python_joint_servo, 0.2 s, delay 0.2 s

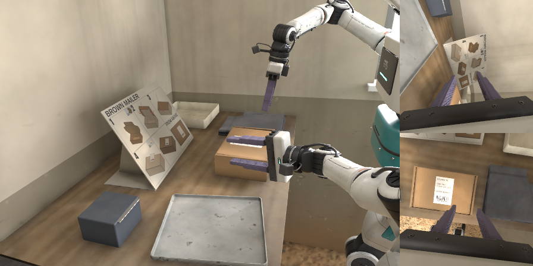R joints 125 34 -119 105 -73 71 62, 482 -149 190, 18 1 -98, 2 -100 -1, 60. L joints 61 66 -98 132 -36 -55 17, 524 180 151, 95 -28 -14, 14 -2 99, 60. Torso joints 385. Base. Camera 328 921 537, 34 -85 -39, -93 -36 -5
right.servo_j([2.184, 0.589, -2.074, 1.828, -1.270, 1.239, 1.075])
right.gripper.move(0.060)
left.servo_j([1.060, 1.150, -1.719, 2.296, -0.627, -0.952, 0.292])
left.gripper.move(0.060)
torso.move(0.385)
base.move(0.000, 0.000, 0.000)

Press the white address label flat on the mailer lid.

right.servo_j([2.207, 0.636, -2.073, 1.839, -1.260, 1.272, 1.040])
left.servo_j([1.060, 1.149, -1.719, 2.297, -0.625, -0.955, 0.290])
